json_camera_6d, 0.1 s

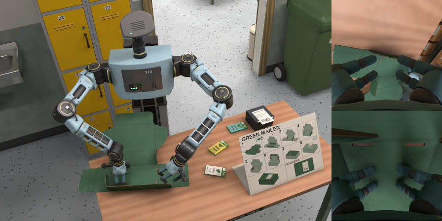R -226 361 1790, 8 75 65, -1 -66 75, 37, tips 19 -26 111, 19 26 111, -19 26 111, -19 -26 111. L 8 330 1620, -38 71 59, -83 3 -56, 36, tips 18 26 111, 19 -26 110, -19 -26 111, -19 26 111. Base. Camera 2223, -8 -75 -65
{"right": {"position": [-0.226, 0.361, 1.790], "rotation": [-0.997, 0.069, 0.042, -0.014, -0.656, 0.755], "gripper": 0.037, "thumb": [0.019, -0.026, 0.111], "index": [0.019, 0.026, 0.111], "middle": [-0.019, 0.026, 0.111], "ring": [-0.019, -0.026, 0.111]}, "left": {"position": [0.008, 0.330, 1.620], "rotation": [0.413, 0.705, -0.576, -0.827, 0.026, -0.561], "gripper": 0.036, "thumb": [0.018, 0.026, 0.111], "index": [0.019, -0.026, 0.110], "middle": [-0.019, -0.026, 0.111], "ring": [-0.019, 0.026, 0.111]}, "base": [0.000, 0.000, 0.000]}

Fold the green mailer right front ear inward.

{"right": {"position": [-0.226, 0.369, 1.799], "rotation": [-0.997, 0.069, 0.042, -0.013, -0.656, 0.754], "gripper": 0.045, "thumb": [0.019, -0.032, 0.114], "index": [0.019, 0.036, 0.116], "middle": [-0.019, 0.036, 0.115], "ring": [-0.019, -0.031, 0.113]}, "left": {"position": [0.033, 0.385, 1.653], "rotation": [0.396, 0.717, -0.574, -0.828, 0.009, -0.560], "gripper": 0.036, "thumb": [0.018, 0.026, 0.111], "index": [0.019, -0.026, 0.111], "middle": [-0.019, -0.027, 0.111], "ring": [-0.019, 0.027, 0.111]}, "base": [0.000, 0.000, 0.000]}
